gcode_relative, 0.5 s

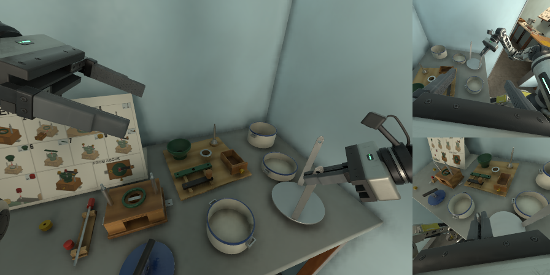R 369 -257 179, 43 62 -65, 82 -57 -1, 3. L 346 82 374, 8 -88 -47, -100 -9 0, 110. Base. Head -4 34. Camera 129 -7 461, 83 -6 -56, -7 -100 0

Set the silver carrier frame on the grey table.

T1 G91 G1 X-22.1 Y33.5 Z-0.2 A-0.3 B0.4 C18.9 S0.0
